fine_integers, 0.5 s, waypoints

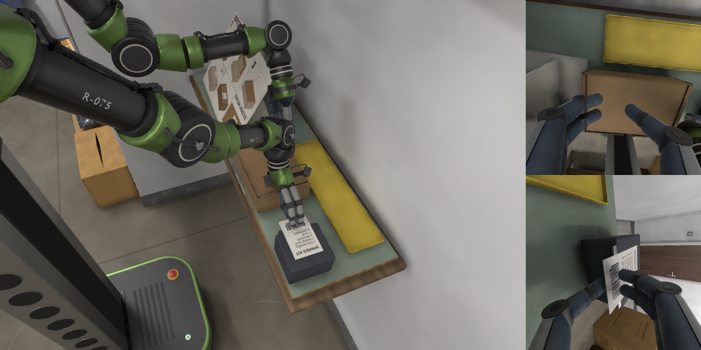R 524 -142 98, -2 -85 -53, -1 -53 85, 14, tips 0 -16 145, 12 15 146, -12 15 146. L 596 131 190, 0 0 -100, 0 -100 0, 29, tips 0 24 145, 12 -23 147, -12 -23 146. Base. Camera 250 -566 885, 25 58 -77, 93 -37 2
52396,-14227,9757,21267,-248,-187,1433,0,-1612,14499,1152,1524,14639,-1151,1538,14619,59566,13098,19018,31414,31,-41,2938,0,2395,14535,1151,-2251,14657,-1152,-2255,14621,0,0,0

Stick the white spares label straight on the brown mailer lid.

52397,-14254,10020,21280,-243,-180,648,0,-1247,14537,1152,1036,14612,-1151,974,14640,59536,13081,19038,31414,30,-41,2959,0,2455,14513,1151,-2278,14651,-1152,-2305,14614,7,0,1
